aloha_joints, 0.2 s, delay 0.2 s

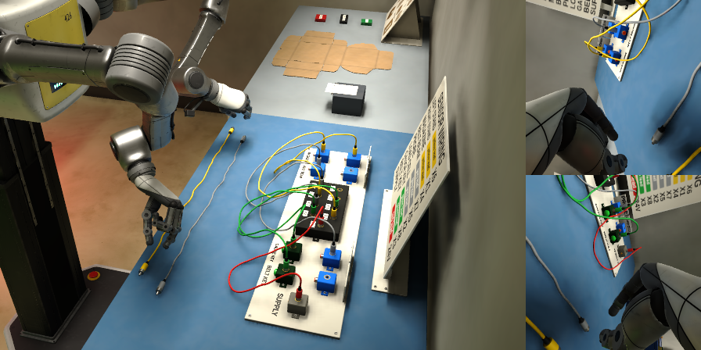R joints 97 30 -128 124 -131 93 -67, 453 -255 92, 0 -66 -75, 100 -1 0, 11, tips 15 31 134, 16 69 135, 6 47 80, -11 44 72. L joints 74 63 -128 138 12 -100 100, 467 358 93, 0 66 -75, -100 0 -1, 11, tips 15 -31 134, 16 -70 135, 7 -47 80, -11 -44 71. Torso joints 822. Base. Camera 908 -1108 926, -20 80 -57, 97 24 1
[1.291, 1.099, -2.234, 2.402, 0.216, -1.753, 1.751, 0.11, 0.015, -0.031, 0.134, 0.016, -0.070, 0.135, 0.007, -0.047, 0.080, -0.011, -0.044, 0.071, 1.687, 0.520, -2.228, 2.161, -2.284, 1.629, -1.165, 0.11, 0.015, 0.031, 0.134, 0.016, 0.069, 0.135, 0.006, 0.047, 0.080, -0.011, 0.044, 0.072, 0.822, 0.000, 0.000, 0.000]

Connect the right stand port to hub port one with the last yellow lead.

[1.095, 1.182, -2.191, 2.410, 0.037, -1.786, 1.702, 0.11, 0.016, -0.031, 0.134, 0.016, -0.070, 0.136, 0.007, -0.047, 0.080, -0.011, -0.044, 0.071, 1.600, 0.448, -2.239, 2.194, -2.302, 1.718, -1.066, 0.11, 0.015, 0.031, 0.134, 0.016, 0.070, 0.135, 0.006, 0.047, 0.080, -0.011, 0.044, 0.072, 0.820, 0.000, 0.000, 0.000]
